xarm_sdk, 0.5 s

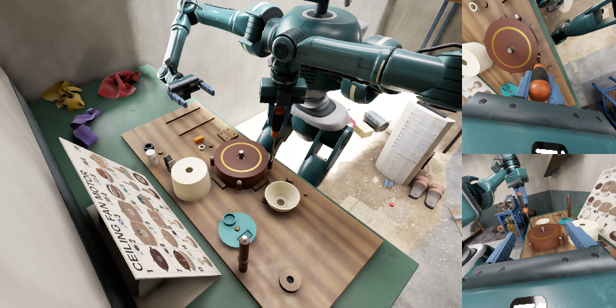R 383 -174 1009, 3 100 1, 100 -3 0, 100. L 318 116 1045, 0 -1 -100, -73 68 -1, 29. Base. Camera 784 460 1485, -46 -54 -71, -75 66 -1
right.set_servo_cartesian([382.6, -174.0, 1009.5, -20.4, -89.4, -71.4])
right.set_gripper_position(771)
left.set_servo_cartesian([318.4, 115.7, 1045.0, -179.4, -0.4, -133.1])
left.set_gripper_position(223)
base.move(0.0, 0.0, 0.0)

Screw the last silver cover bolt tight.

right.set_servo_cartesian([382.5, -173.8, 1009.6, -19.3, -89.4, -72.5])
left.set_servo_cartesian([317.9, 114.9, 1045.3, -180.1, -0.7, -72.0])
left.set_gripper_position(0)
base.move(0.0, -0.1, 0.0)
